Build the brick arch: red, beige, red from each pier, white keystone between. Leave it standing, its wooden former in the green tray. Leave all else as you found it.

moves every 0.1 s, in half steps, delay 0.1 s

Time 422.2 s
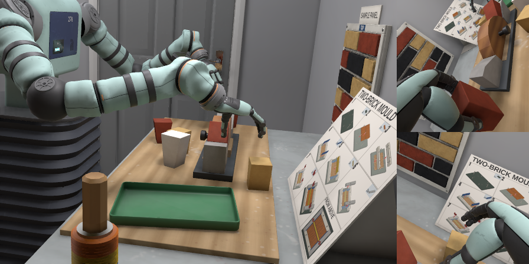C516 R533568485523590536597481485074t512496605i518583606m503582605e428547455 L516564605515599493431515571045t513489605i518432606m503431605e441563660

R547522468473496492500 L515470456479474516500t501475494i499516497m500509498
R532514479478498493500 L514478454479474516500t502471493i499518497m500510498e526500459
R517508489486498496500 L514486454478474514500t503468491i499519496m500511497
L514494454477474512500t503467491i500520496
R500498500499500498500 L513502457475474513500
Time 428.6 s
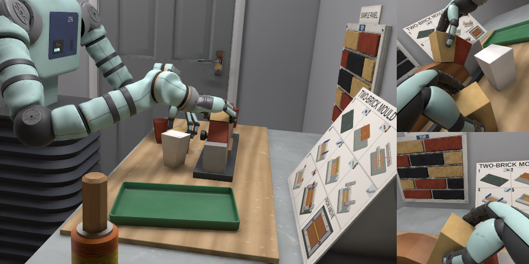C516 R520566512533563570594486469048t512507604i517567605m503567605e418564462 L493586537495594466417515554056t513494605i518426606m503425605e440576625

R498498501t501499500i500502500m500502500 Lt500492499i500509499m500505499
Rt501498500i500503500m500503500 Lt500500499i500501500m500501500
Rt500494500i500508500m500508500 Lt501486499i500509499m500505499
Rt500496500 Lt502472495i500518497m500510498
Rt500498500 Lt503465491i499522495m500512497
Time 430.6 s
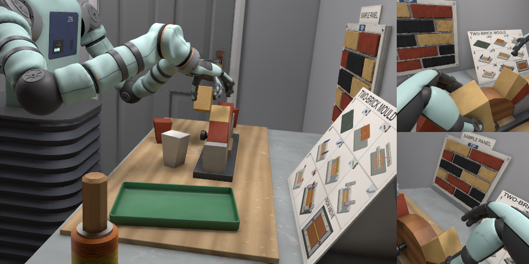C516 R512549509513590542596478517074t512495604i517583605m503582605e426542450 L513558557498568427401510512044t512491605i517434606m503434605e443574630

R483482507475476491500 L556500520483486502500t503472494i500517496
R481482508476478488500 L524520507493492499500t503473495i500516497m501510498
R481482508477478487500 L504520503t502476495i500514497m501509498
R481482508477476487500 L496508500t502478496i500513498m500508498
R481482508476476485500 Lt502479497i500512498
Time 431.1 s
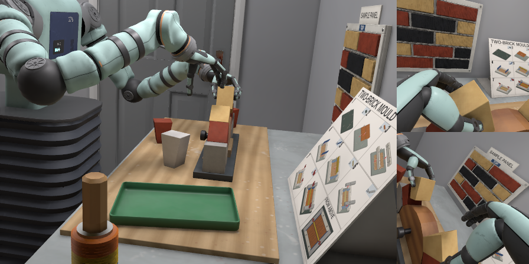C516 R508546510516596523587476543074t512495604i517583605m503582605e427537448 L526560561505558419400509501045t512491605i517434605m503434605e444573629

R481482508478476484500 L498496501t503477496
R483484507478476484500 Lt503475496i500513498
R481484508479476482500
R482484505482480483500 Lt503473495i500515497m501509498
R484486504485482485500
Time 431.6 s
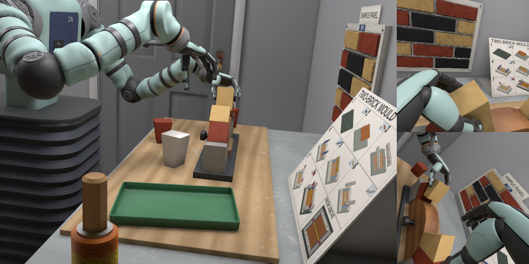C516 R504542511527596507570475567074t512495604i517583605m503582605e427534447 L526561561505558419400509501045t512491604i518434606m503434605e443573629

R488490504491488491500
hold
hold
R491506514500494500500 L500504500496500502500
R484514529502486499500 L500512500495502503500
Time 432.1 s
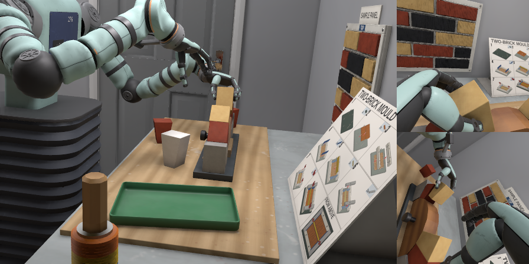C516 R502540511534594502562476574074t512495604i517583605m503582605e426534446 L526560561505558419400509501045t512491604i518434605m504434605e443573629

R474524545503476501500e504532516 L500518500493502504500
R466534559501468502500 L502520499493502504500t503479497i499511498m500507498
R462540565500464500500 L500516500t501493500i500504500m500502500
R461542568502462499500 L499508503t500501500i500499500m500499500
R461542568503462501500 Lt500501500m500499500
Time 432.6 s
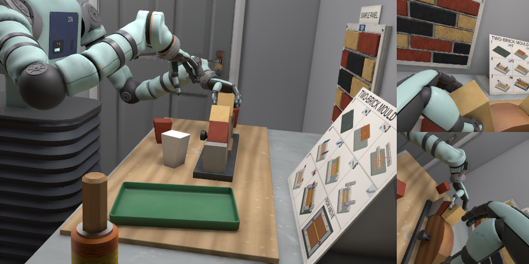C516 R495549524532594511543475587074t512495604i517583605m503582605e427541450 L527566560502554416400506502046t512492605i517434605m503433605e442574628

R461544568501462502500 L496498502t500501500i500498500m500498500
R461542568501462502500 Lt501502500i500498500m500498500
R463542567503462501500e514538543 Lt501504500i500494500m500494500
R463542567503464501500 Lt501505500i500491500m500492500
R461542568501464502500 Lt500503500i500493500
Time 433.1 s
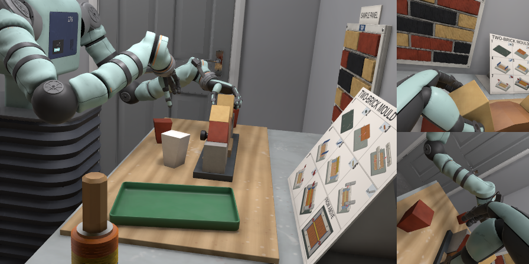C516 R485561543525594523509474596074t512495604i517583605m503582605e430551459 L527566560502554416400506502053t512495605i518430606m503430605e442575629

R463540567501464502500 L498496501
R467536561501466502500
R473526546500474500500
R482516530500484500500
R490506515500492500500
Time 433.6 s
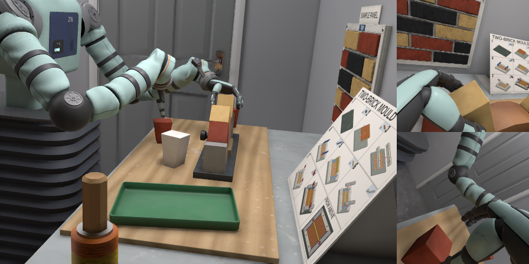C516 R476572560515594530479473594074t512495604i517583605m503582605e434557470 L527566561502554416400506502063t512499605i518423606m503423605e442575628

R496500505
hold
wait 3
R499498498
hold
hold
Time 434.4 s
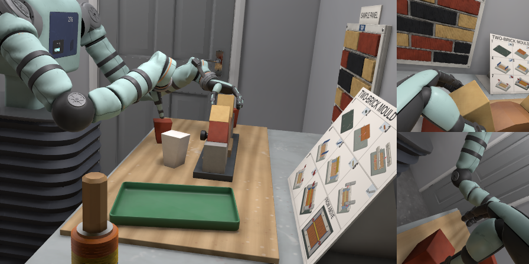C516 R475573562514594531476473593074t512495604i517583605m503582605e435558472 L527566561502554416400506502063t512499605i518423606m503423605e442575629

hold
R503514501t500505500i500495500m500495500
R505532502
R507544501t500504500i500496500
R508552502t500504500i500497500m500498500
R506544503t501516500i500490500m500494500
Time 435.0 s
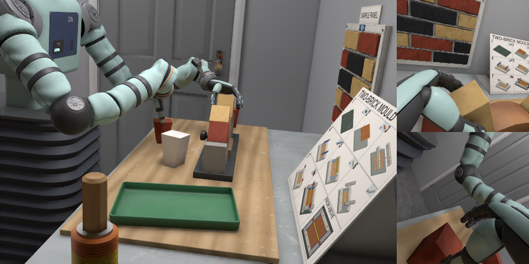C516 R477580562514594531476473593065t512500605i517578605m503578605e433560473 L527566561502554416400506502063t512499605i518423606m503423605e442575629

R504530500t500504500i501496500m500495500e488518516
R502514499t500505500i501493500m500491500e492512511
Ri500498500m500498500
R498498501500500500500t501517498i499488499m500496499
Rt502531493i499481497m500492498
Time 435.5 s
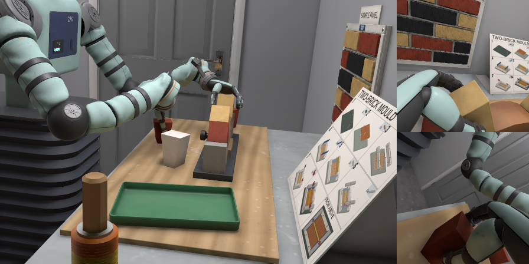C516 R478588562514594531476473593050t512508605i518571605m503571605e430564476 L527566561502554416400506502063t512499605i518423606m503423605e442575629

Rt503535490i499477496m501489498 L498494501t500503500i500497500m500496500
L500482509t500505500i500494500m500494500
R497494499t504536489i500474494m500485497 L502466521502502499500
R497480499m500485497 L504456541511506499500
R499460498t503535489 L505454556520510496500
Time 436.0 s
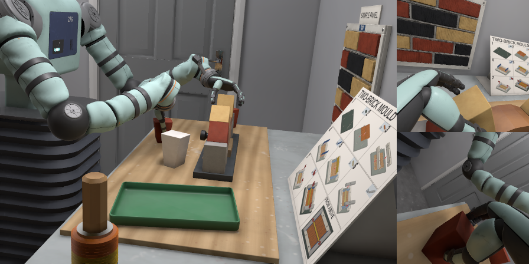C516 R478587562514594531476473593045t512511605i518569605m503570605e431564476 L527563563502555416400507502072t512503605i518418606m503418606e443573630

R504432495501508502500t502533491i499478496m500489498 L506462558528512492500e531464542
R512412489501518502500t502529493i499481497m500490499 L507478555531514490500
R519418481500526504500t502526494i499483498m500492499 L505488552533516489500
R524434476501534506500t501524495i499485498 L503492548532516488500
R526450472501536506500t501522496i499486498m500493499 L503496548531516486500
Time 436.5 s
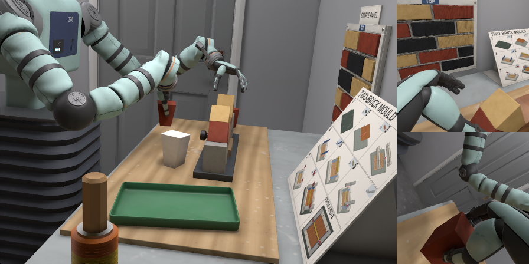C516 R481571560516594529488473595046t513510605i518568605m503569605e435556471 L529556579497574433402511516074t512504605i518417606m503418605e451564642

R527460474500538504500 L503500548532516483500
R527468474500538504500t501523496 L502506546530516484500
R527470474503538505500t501527494i500483497m500492498 L502510546530516484500
R527472474503536505500t502531492i500481496m500490498e498494492 L502514546529516482500
R527474474503536505500t502534491i500479496m501489498 L500518547528516480500
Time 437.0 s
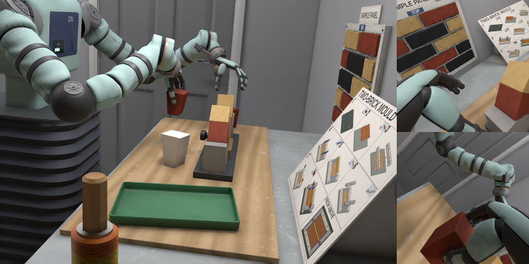C516 R490561552520595523524472593046t513510605i517568605m503569605e436550466 L531558593501591458408518535074t512504605i518417606m503418605e452558651

R525478475503538505500t503535490i500478496 L500520547527516479500e486506516
R526478472503538505500 L500524547526516477500
R526480472503538505500t503533491i499480496 L499526546524518478500
R527484474503538505500t502531492i498481496m499490498 L499528546524518478500
R525486475505536504500t502529493i498482497m499491498 L499530548524516476500
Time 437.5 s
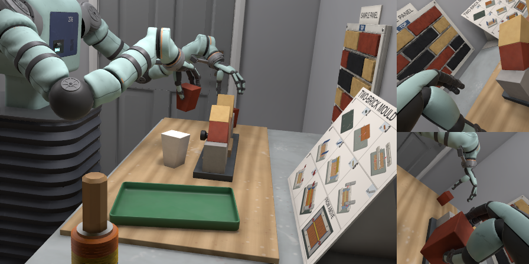C516 R498556545522596518557472577045t513510605i519568605m504569605e436548464 L532566607516597480420524555074t512504605i518417606m503418605e447560657

R524486473504536503500t502527494i499484497m500492498 L498530547522516477500
R524488473504538503500t502525495i500485498 L498524535517514482500
R525490475504538503500m500493499 L498516526512510484500
R527492474505538502500t502524495i500486498e506508515 L498508513507506492500
R526492472505538502500t502526495i499485498 L497500504
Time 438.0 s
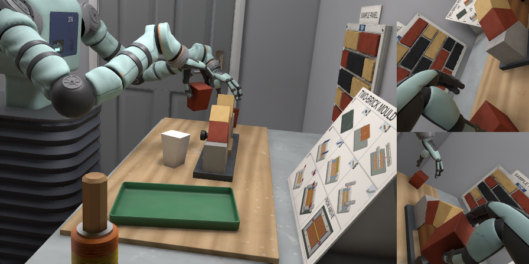C516 R506554538524596514581473551046t513510605i518568605m503569605e437547464 L533573618533594494433527569074t512504605i518417606m503418605e440562662

R526494472506538503500t502527494i499484497m500492498
R524494473505538502500t502529493i499483497m500491498
R524496473504538500500i500482497
R523496474504536500500t502530493
R524496476507536501500
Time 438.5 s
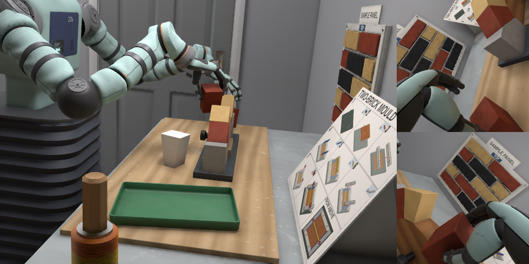C516 R514554530526596510595473517046t513510605i517568605m503569605e439549468 L533574619533594495434527570074t512504605i518417606m503418605e440562663

R525498475506536499500t502529493
R520498478504532500500
R514496484504524500500
R506496490502514499500
hold
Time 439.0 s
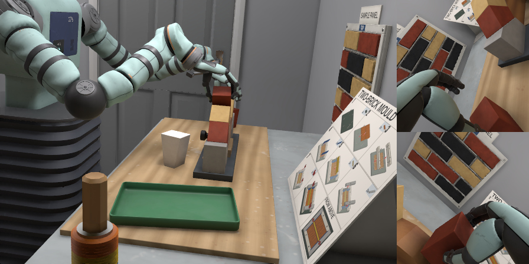C516 R521554525528596508595473486046t513510605i518568605m503569605e441551474 L533574619533594495434527570074t512504605i518417606m503418605e440562663

hold
hold
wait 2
L498496496
hold
hold
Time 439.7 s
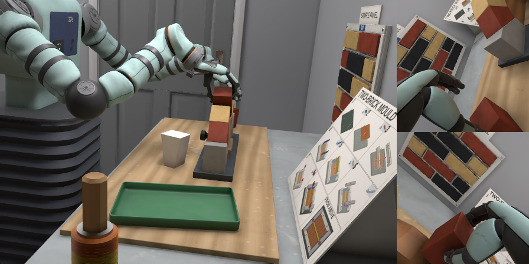C516 R521554524529596507595473484046t513510605i518568605m503569605e441551474 L533574618533594495434527570074t512504605i518417606m503418605e440562662

hold
R497502499502502504500 L498512501t500495500i500504500m500505500
R498512501504502507500 L500530504
R499518503505502509500t501528494i499483497 L502544508501498497500i500503500
R499520503503502510500t501522496i500487498m501494499 L505550509t500497500m500501500e488522482
R499514498t500507500i500496500m500498500 L504542507t501485500i500509500m500505499
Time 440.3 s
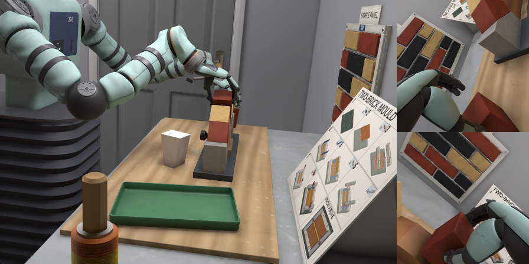C516 R521557525524597508596477483046t512510605i518568605m503569605e441552475 L534580619534594495434527570065t512499605i518421606m503422605e438565661

R497506495501500502500t500499500i500501500m500501500 L501528506t500496500i500503500m500505500
R495500496 L498514501t500498500i500507500m500509500
Rt501499500i500502500m500502500 Lt500504500i500509500m500511501
Rt501499500i500503500m500503500 L497498499i500510500m500505500
Rt500494499i500506500m500506500 Lt501491499i500502499m500502499
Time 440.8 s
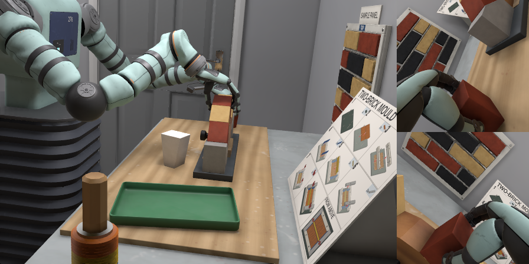C516 R521560524522597509596480482050t512507605i518569605m503570605e441552476 L535588621534594495434527570051t513494605i518430606m503430606e437567659

Rt500492499i500507500m500507500 Lt502475497i500509499m500505498
Rt500495500m500504500 Lt503463491i499518496m500510497
R497490499t500497500i500504500m500503500 Li499521496m500512497
R498476496t500495500i500506500m500506500 Lt503464489i499525494m501517496
R492460493500496500500t500496500 L497490499m501517496
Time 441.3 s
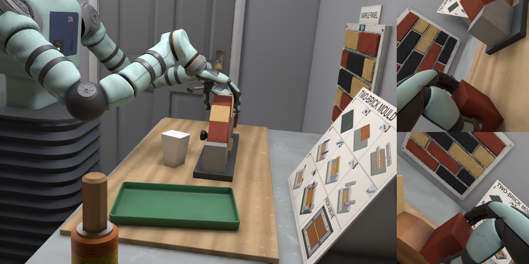C516 R521559524521597509596480482065t513500604i518577606m503577605e441552476 L535588621534594496434527570046t513490605i517432605m503431605e437567659

R480450488496484500500 L497472499i500524495
R472448486492474498500 L497448490500498500500t502466491i500521496m500514497
R466462487492468498500 L494424472498492501500t501468492i500517497m500512497
R463478486492466498500 L492414450495488503500t501472494i500514498m500510498
R464488488491466496500 L488420427492482506500t500476495i500512498m500509498e535492468
